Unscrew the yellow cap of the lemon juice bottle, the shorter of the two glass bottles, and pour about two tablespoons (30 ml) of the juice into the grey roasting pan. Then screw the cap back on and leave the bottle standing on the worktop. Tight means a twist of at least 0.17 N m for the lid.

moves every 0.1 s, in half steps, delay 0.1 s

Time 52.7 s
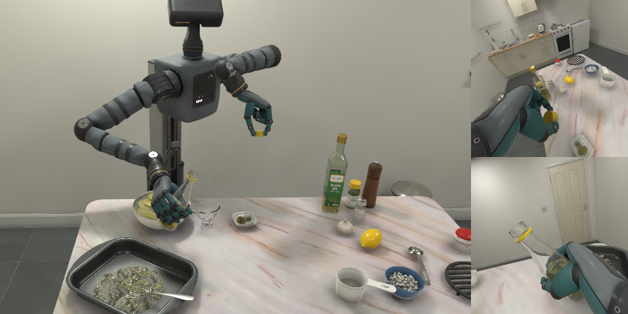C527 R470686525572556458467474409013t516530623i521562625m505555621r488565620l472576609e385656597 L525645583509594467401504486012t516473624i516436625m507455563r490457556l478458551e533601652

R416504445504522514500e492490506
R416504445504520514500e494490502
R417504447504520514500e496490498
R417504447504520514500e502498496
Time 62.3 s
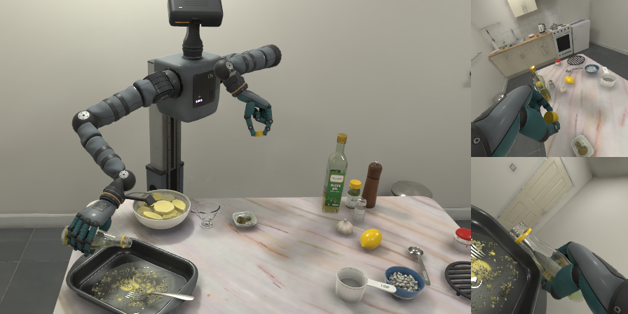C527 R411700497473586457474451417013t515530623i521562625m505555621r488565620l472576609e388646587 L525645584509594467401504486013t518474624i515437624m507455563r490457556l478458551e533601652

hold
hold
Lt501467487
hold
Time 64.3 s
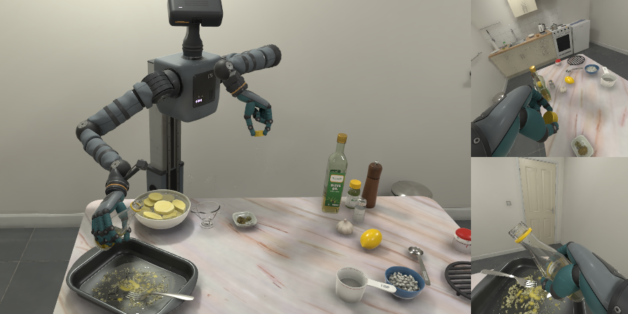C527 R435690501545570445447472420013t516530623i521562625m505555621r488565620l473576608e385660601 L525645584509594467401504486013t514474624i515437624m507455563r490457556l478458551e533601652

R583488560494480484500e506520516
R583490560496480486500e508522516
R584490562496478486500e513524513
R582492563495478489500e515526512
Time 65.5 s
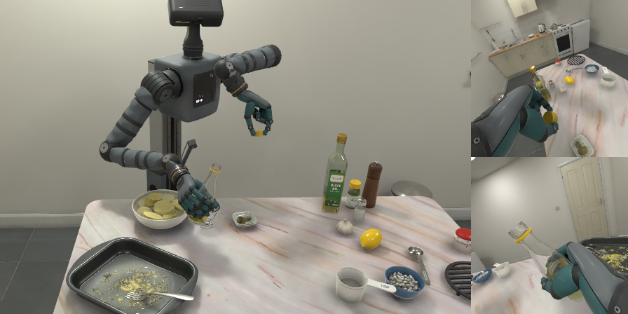C527 R494686540584545470480474406013t516530623i521562625m505555621r488565620l473576608e400681611 L525645584509594467401504486013t514474624i515437624m507455563r490457556l478458551e533601652

R581488564495480489500e543526507
R577484566495480489500e543524507
R574484568495480489500e543522507 Lt505467487
R575486566495480489500e545520506
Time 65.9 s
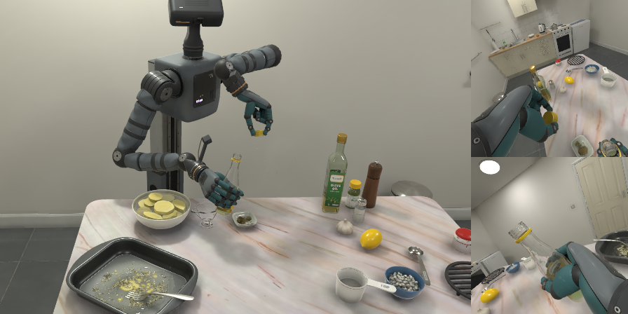C527 R513683555591536481492471405013t516530623i521562624m505555621r488565620l473576608e410688614 L525645584509594467401504486013t514474624i515437624m507455563r490457556l478458551e533601652

R575490558496482491500e549518506
R568492551496484491500e548516504
R558492543496486493500
R546494537497488495500
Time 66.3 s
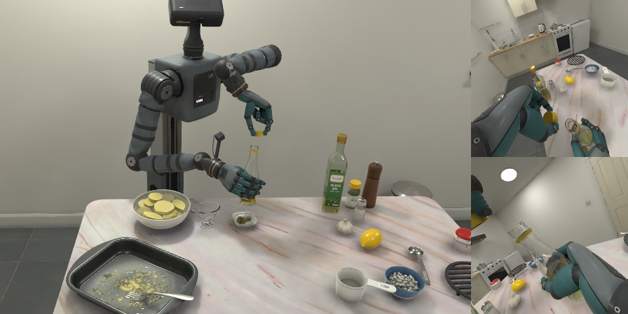C527 R529681567595529492502468405013t516530623i521562624m505555621r488565620l473576608e421692617 L525645584509594467401504486013t515474624i515437624m507455563r490457556l478458551e533601652

R536496529497490495500
R519496518
R504498507500498500500
R498498504
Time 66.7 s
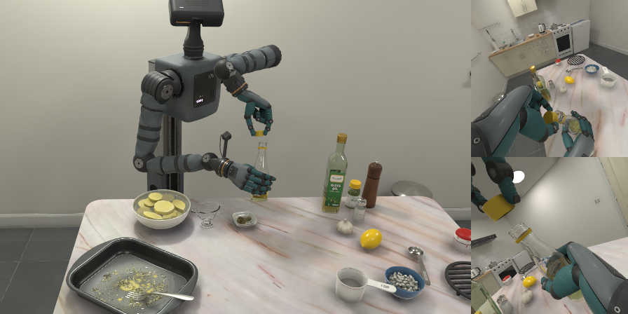C527 R536680572597526497506466406013t516530623i521562624m505555621r488565620l473576608e427694618 L525645584509594467401504486013t515474624i515437624m507455563r490457556l478458551e533601651

hold
R499498503
hold
hold
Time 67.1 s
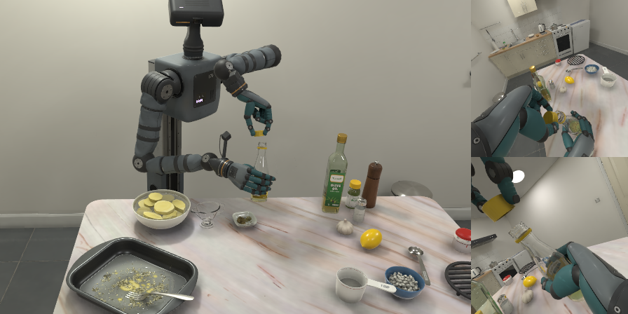C527 R535681572597526498507467406013t516530623i521562624m505555621r488565620l473576608e426693618 L525645584509594467401504486013t515474624i515437624m507455563r490457556l478458551e533601651

hold
hold
hold
hold
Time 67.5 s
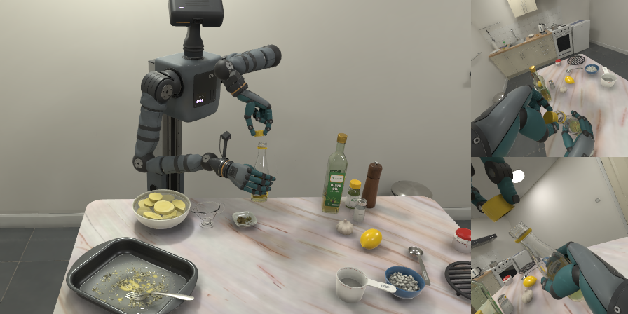C527 R535681572597526498507467406013t516530623i521562624m505555621r488565620l473576608e426693618 L525645584509594467401504486013t515474624i515437624m507455563r490457556l478458551e533601652

hold
hold
hold
hold
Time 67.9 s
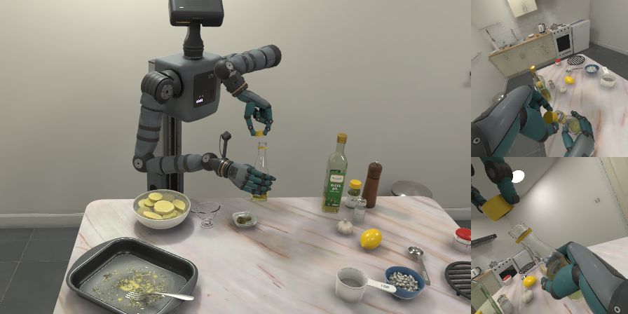C527 R535681572597526498507467406013t516530623i521562624m505555621r488565620l473576608e426693618 L525645584509594467401504486013t515474624i515437624m507455563r490457556l478458551e533601652

hold
hold
hold
hold
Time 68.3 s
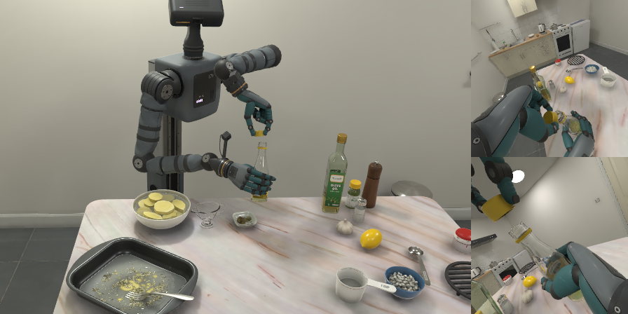C527 R535681572597526498507467406013t516530623i521562624m505555621r488565620l473576608e426693618 L525645584509594467401504486013t515474624i515437624m507455563r490457556l478458551e533601652

hold
hold
hold
hold
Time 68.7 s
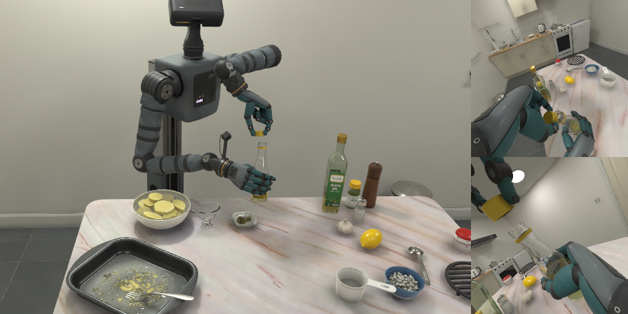C527 R535681572597526498507467406013t516530623i521562624m505555621r488565620l473576608e426693618 L525645584509594467401504486013t515474624i515437624m507455563r490457556l478458551e533601652

hold
hold
hold
hold
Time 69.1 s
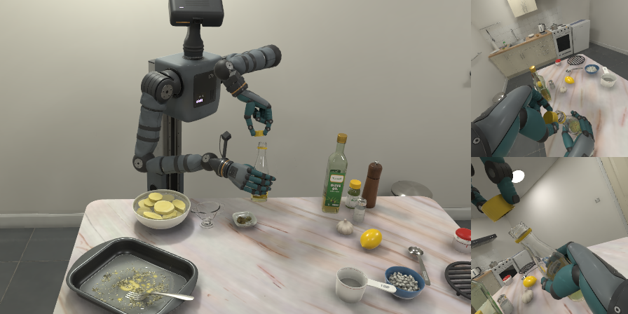C527 R535681572597526498507467406013t516530623i521562624m505555621r488565620l473576608e426693618 L525645584509594467401504486013t515474624i515437624m507455563r490457556l478458551e533601652

hold
L504502502501502502500
L509504499503502505500
L512504497503502508500
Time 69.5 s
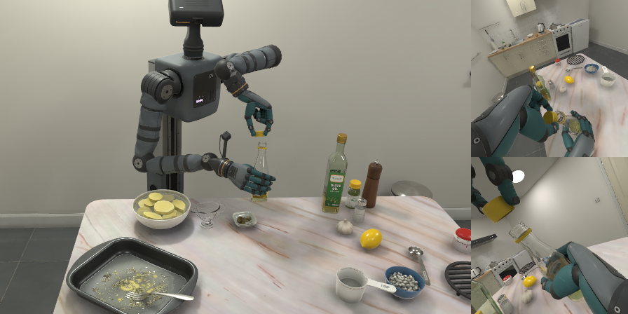C527 R535681572597526498507467406013t516530623i521562624m505555621r488565620l473576608e426693618 L525645583507594467401503487013t515474624i515437624m507455563r490457556l478458551e533601652

L513506494503502508500
L509508496502502506500
L505508497
L503506501
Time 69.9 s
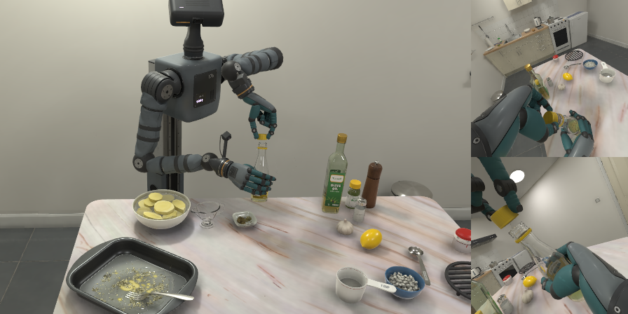C527 R535681572597526498507467406013t516530623i521562624m505555621r488565620l473576608e426693618 L527647582502595469401498489013t515474624i515437624m507455563r490457556l478458551e534603652

L499504503500500500500
hold
hold
hold
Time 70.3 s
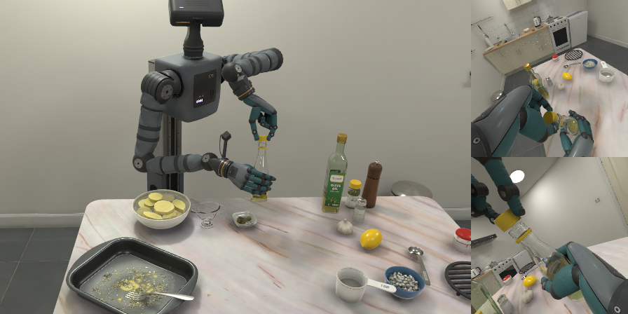C527 R535681572597526498507467406013t516530623i521562624m505555621r488565620l473576608e426693618 L528648581502595469401498489013t515474624i515437624m507455563r490457556l478458551e535604652

hold
hold
hold
hold
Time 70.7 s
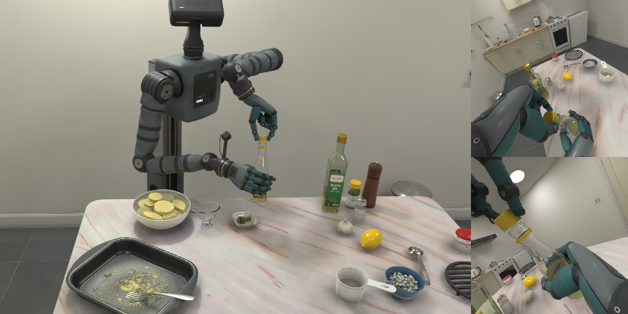C527 R535681572597526498507467406013t516530623i521562624m505555621r488565620l473576608e426693618 L528648581502595469401498489013t515474624i515437624m507455563r490457556l478458551e534604652

Rl499497500
hold
hold
hold
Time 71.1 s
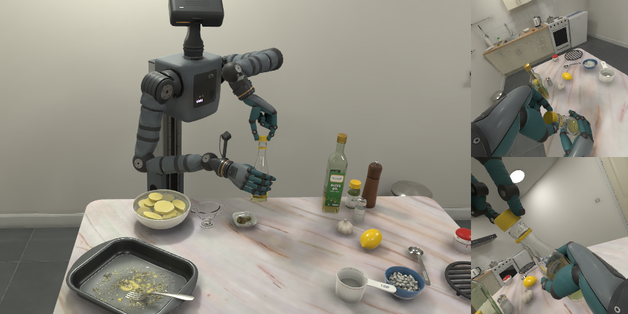C527 R535681572597526498507467406013t516530623i521562624m505555621r488565620l472576608e426693618 L528648581502595469401498489013t515474624i515437624m507455563r490457556l478458551e534604652

hold
hold
hold
hold
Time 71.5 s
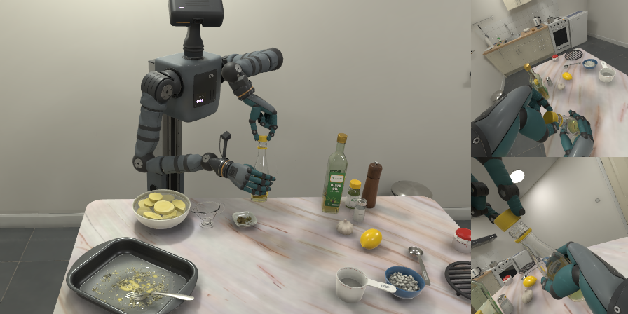C527 R535681572597526498507467406013t516530623i521562624m505555621r488565620l472576608e426693618 L528648581502595469401498489013t515474624i515437624m507455563r490457556l478458551e534604652

hold
hold
L501500502
hold
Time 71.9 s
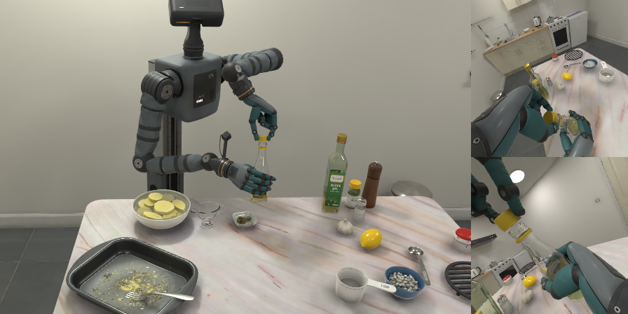C527 R535681572597526498507467406013t516530623i521562624m505555621r488565620l472576608e426693618 L528648581502595469401498489013t515474624i515437624m507455563r490457556l478458551e534604652

Rl501496500 L501504502
L498506501
L498506501
L498506501
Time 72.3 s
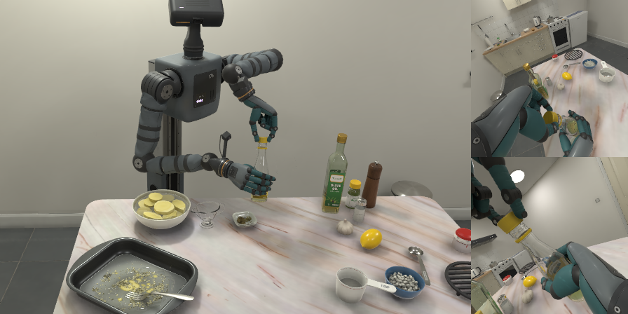C527 R535681572597526498507467406013t516530623i521562624m505555621r488565620l473576608e426693618 L528649581502595469401498489013t515474624i515437624m507455563r490457556l478458551e534604651

L498506501
L499504503
hold
hold
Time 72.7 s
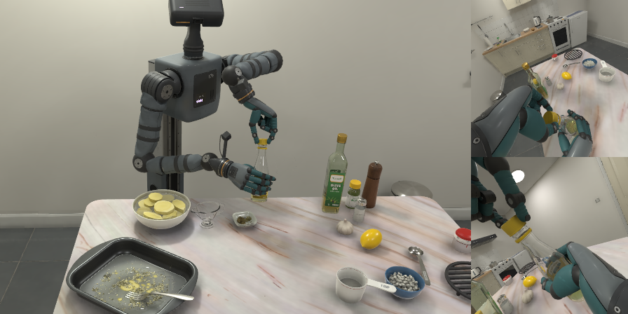C527 R535681572597526498507467406013t516530623i521562624m505555621r488565620l473576608e426693618 L528650580502595469401498489013t515474624i515437624m507455563r490457556l478458551e534605651

hold
hold
hold
hold
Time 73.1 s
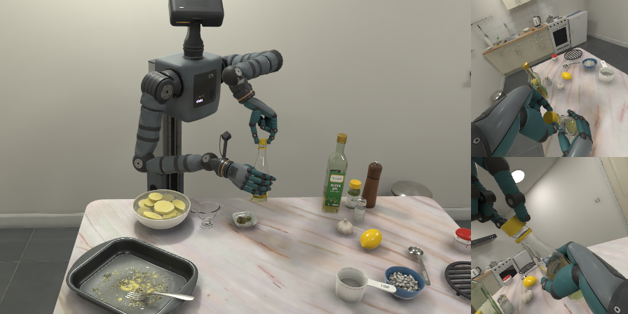C527 R535681572597526498507467406013t516530623i521562624m505555621r488565620l473576608e426693618 L528650580502595469401498489013t515474624i515437624m507455563r490457556l478458551e534605651

hold
hold
hold
hold
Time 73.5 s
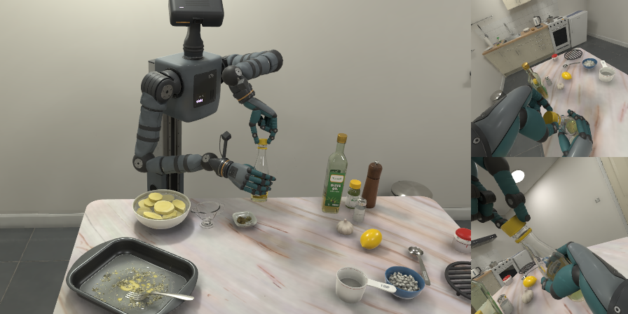C527 R535681572597526498507467406013t516530623i521562624m505555621r488565620l473576608e426693618 L528650580502595469401498489013t515474624i515437624m507455563r490457556l478458551e534605651

hold
hold
hold
hold
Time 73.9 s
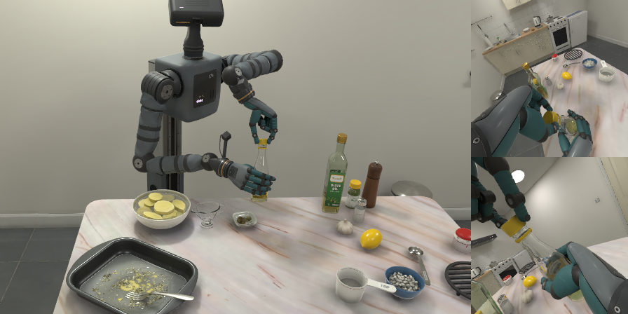C527 R535681572597526498507467406013t516530623i521562624m505555621r488565620l473576608e426693618 L528650580502595469401498489013t515474624i515437624m507455563r490457556l478458551e534605651

hold
hold
Ri499487496l500497500 L499500503
L499504503
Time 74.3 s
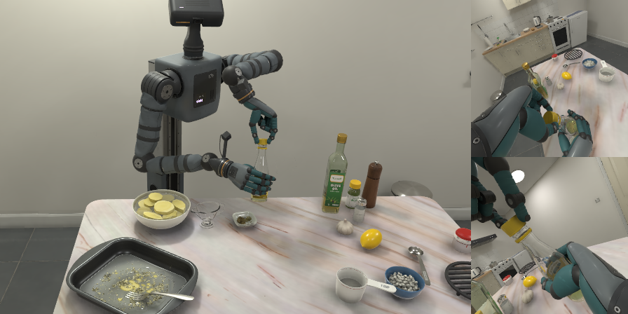C527 R535681572597526498507467406013t516530623i521562624m505555621r488565620l473576608e426693618 L528650580502595469401498489013t515474624i515437624m507455563r490457556l478458551e534605651

L500508500
Ri499489498 L500508500
L499506503502504499500
L499502503500518493500
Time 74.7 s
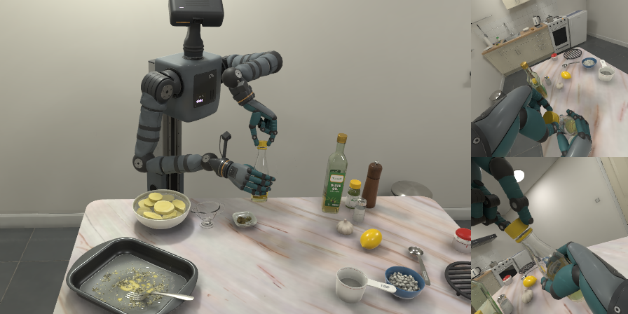C527 R535681572597526498507467406013t516530623i521562625m505555621r488565620l472576608e426693618 L528651579502595469401498489013t515474624i515437624m507455563r490457556l478458551e534606650

Ri500486496 L499502503500534486500
L498500504503554479500
L498500504502568474500e539504534
L498502504503574472500
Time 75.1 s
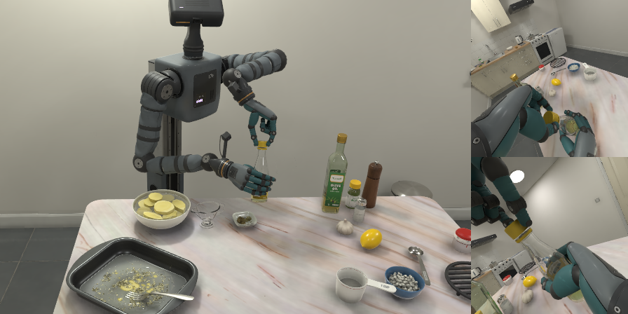C527 R535681572597526498507467406013t516530623i521562624m505555621r488565620l472576608e427694618 L527652579503595470403510521013t516474624i515437624m507455563r490457556l478458551e538605654

L498502504503576472500
L498502504502576470500
L498502504502574470500
L498502504501574473500
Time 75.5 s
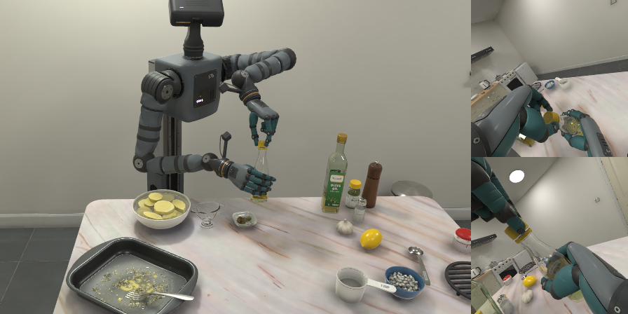C527 R536681572597526498507467406013t516530623i521562624m505555620r488565620l472575608e427694618 L527652579506595470434527570013t516474624i515437624m507455563r490457556l478458551e548606664

Rt502523493i499488497m500498499l501497500 L498502504501576473500e533508553
L499502506502576470500
L499502506501574473500
L501502504501564476500t501467487
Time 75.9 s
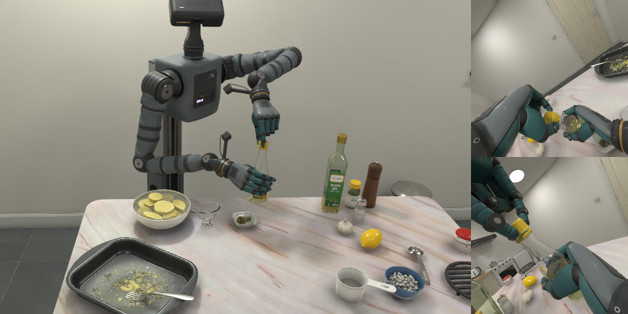C527 R536681572597526498507467406013t515530623i520562624m505555620r488565620l472575608e426693618 L526652580508594468489533594013t516474624i515437624m507455563r490457556l478458551e554607675

L501502504500554478500e501486516
L501502504499552481500
L502500503501548483500
L501500502501546483500e511538495
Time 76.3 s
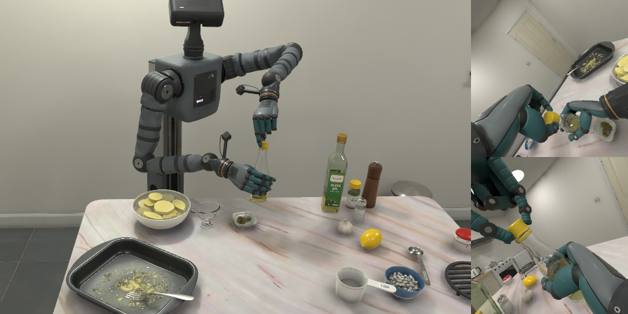C527 R535681572597526498507467406013t515530623i520562625m505554620r488564619l472575609e426694618 L527652580509593466534530589013t516474624i515437624m507455563r490457556l478458551e555605680

L499502503501546483500e518568491
L499502503501554480500e512590475
L501502504502564477500
L501502504503562479500
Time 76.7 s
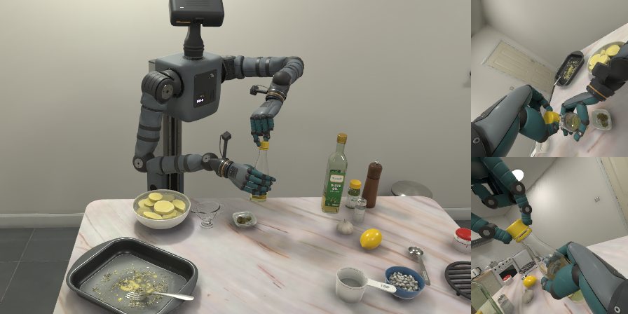C527 R536681572597526498507468406013t515530623i520563625m505554620r488564619l472575609e426693617 L527652581509593464569521569013t516474624i515437624m507455563r490457556l478458551e558617677

L499500503502552482500t501468488i506530486
L498502504499534488500t500484496i503515495
L498502504499514496500t500501500i500500501
L499500503i500499500
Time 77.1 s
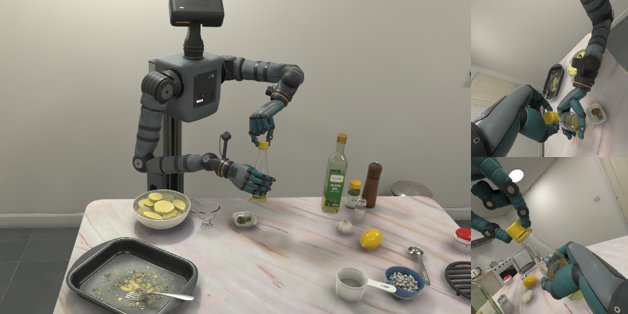C527 R535681571597526498507468406013t515530623i520563625m505554620r488564619l473574609e426693617 L527652581507592462589512544014t516475625i516437625m507455563r490457556l478458551e556622671

Lt500501500i500498500
Lt500501499i500498499
Lt499502500i500497500
Lt498507499i499490500m500501505r500501502l500500502
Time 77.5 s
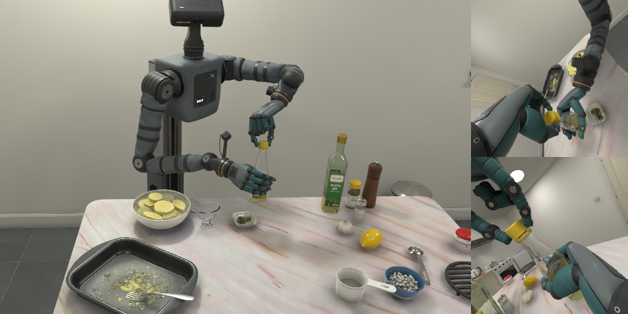C527 R536680572597526498507467406013t515530623i520562625m505554620r488564619l473575609e426693618 L527653581507592462589511543018t517478624i516434624m507455563r490457556l478458551e556622671

Lt498507500m500501506r500502506l501502505
Lt499505500i500494501m500500506r500501504l500502503
Lt499500500m500500506r500503504l501502505
L501498502501494504500t500498500m500501505r500502504l500501504
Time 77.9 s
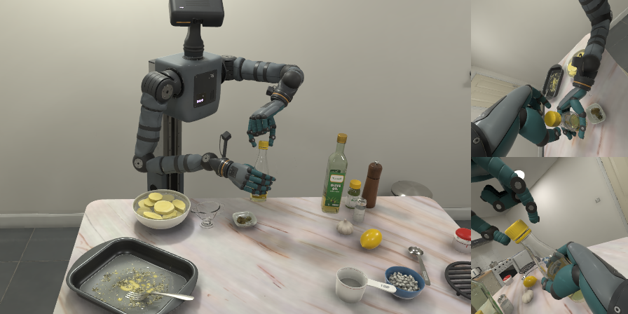C527 R535680572597526498507467406013t515530623i520562625m505554620r488564619l473575609e426694618 L527653581507592462589511543029t515485624i515425625m507456569r490459560l478460555e555622670

Rt504523493i500487496m500499500r499498499l499497500 L504498499506482513500m500501504l501501504
L504498499504464521500
L501498502498444523500r500499502e516488535
L501498504498434523500
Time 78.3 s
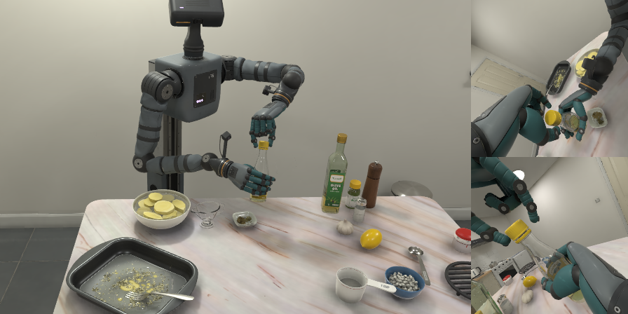C527 R535681572597526498507467406012t515530623i520561624m505554621r487564619l472575609e426694618 L528653580504594465577520561026t515482624i515425626m507457574r490461564l479461559e556623672

L499496506498440523500e507458532
L498498504496450519500
L497498502498452518500
L497500502498452518500e491460504
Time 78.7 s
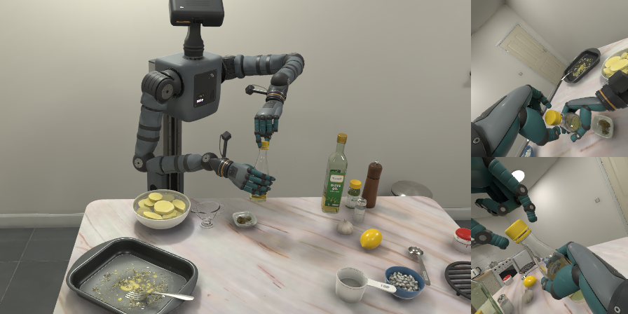C527 R535681572597526498507467406012t515530623i520561624m505554621r487564619l472575609e426693618 L528652580504594465540530587026t515482624i515425626m507457574r490460566l479461559e558614680

L495500503498452518500
Ri500489497r500499500l500497500 L496500505499450520500
L499498503497448521500
L500498500496440522500
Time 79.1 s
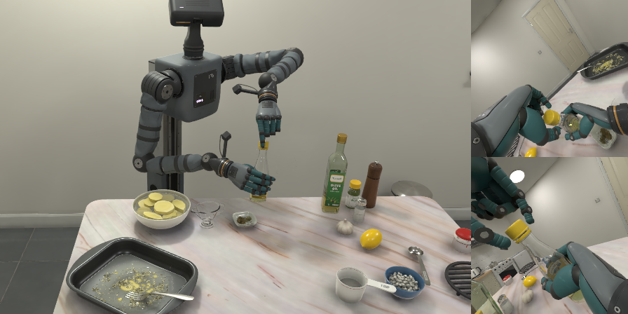C527 R535681572597526498507467406012t515530623i520561624m505554621r487564619l472575609e426694618 L527653581504594466501534594026t515482624i515425626m507457574r490460566l479461559e557609680

L498498501497424528500e484504458
L497498502496412534500
L498498501496408534500
L498500501496406534500e454498427
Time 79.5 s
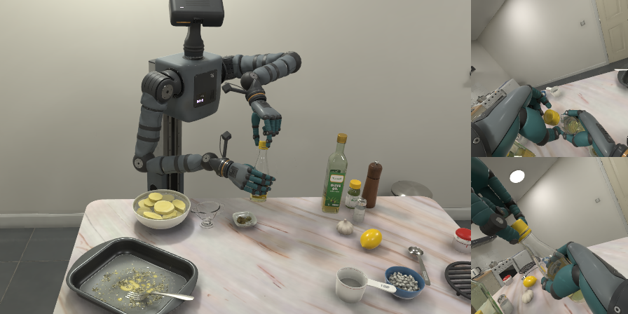C527 R536681572597526498507467406012t515530623i520561624m505554621r487564619l472575609e426694618 L528652580503594465441530575026t515482624i515425626m507457574r490460566l479461559e554611671

L499500503497406535500
L499500506498414533500e449502438
L499502506500432526500
L498500504499454517500i500502499e466492470
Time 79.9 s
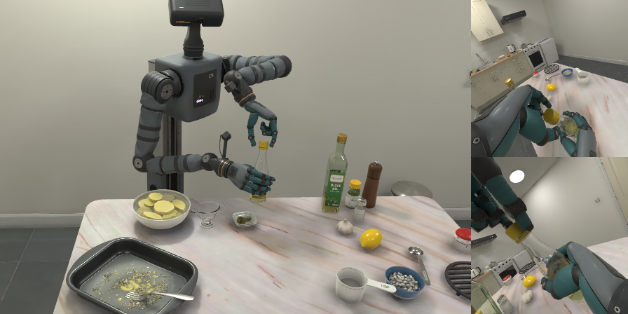C527 R535681572597526498507467406012t515530623i520561624m505554621r487564619l472575609e426693618 L528652580503594465403511520026t515482624i515425626m507457574r490460566l479461559e543611657

L498500504500478507500t500494500i500507499
Lt500500501i500501500
L501500504t500494499i500505499
Lt500499500i500499500
